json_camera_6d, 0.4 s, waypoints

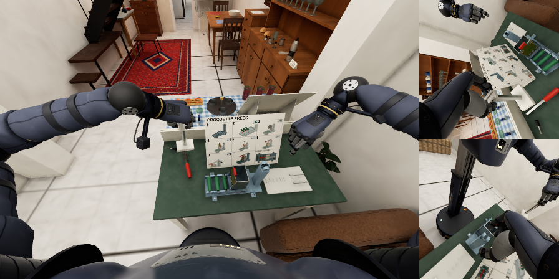R 321 37 500, 2 71 70, -91 31 -29, 31, tips 15 15 124, 15 79 126, 6 43 74, -10 40 66, -21 39 59. L -102 -52 517, -11 19 97, -98 12 -14, 19, tips 15 -29 124, 23 -63 125, 6 -63 125, -10 -43 56, -22 -42 51. Base. Head -1 52. Camera 1526, 0 -62 -78
{"right": {"position": [0.321, 0.037, 0.500], "rotation": [0.419, 0.629, -0.655, -0.908, 0.305, -0.287], "gripper": 0.031, "thumb": [0.015, 0.015, 0.124], "index": [0.015, 0.079, 0.126], "middle": [0.006, 0.043, 0.074], "ring": [-0.010, 0.040, 0.066], "little": [-0.021, 0.039, 0.059]}, "left": {"position": [-0.102, -0.052, 0.517], "rotation": [0.145, 0.973, -0.177, -0.983, 0.120, -0.140], "gripper": 0.019, "thumb": [0.015, -0.029, 0.124], "index": [0.023, -0.063, 0.125], "middle": [0.006, -0.063, 0.125], "ring": [-0.010, -0.043, 0.056], "little": [-0.022, -0.042, 0.051]}, "base": [0.000, 0.000, 0.000], "head": [-0.018, 0.900]}

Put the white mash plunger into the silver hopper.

{"right": {"position": [0.321, 0.037, 0.500], "rotation": [0.418, 0.630, -0.655, -0.908, 0.305, -0.287], "gripper": 0.032, "thumb": [0.015, 0.015, 0.124], "index": [0.015, 0.079, 0.126], "middle": [0.006, 0.043, 0.073], "ring": [-0.010, 0.040, 0.066], "little": [-0.022, 0.039, 0.059]}, "left": {"position": [-0.034, -0.035, 0.499], "rotation": [-0.227, 0.962, -0.150, -0.971, -0.212, 0.110], "gripper": 0.004, "thumb": [0.016, -0.051, 0.117], "index": [0.022, -0.052, 0.122], "middle": [0.006, -0.051, 0.121], "ring": [-0.010, -0.043, 0.056], "little": [-0.021, -0.042, 0.051]}, "base": [0.000, 0.000, 0.000], "head": [-0.018, 0.900]}
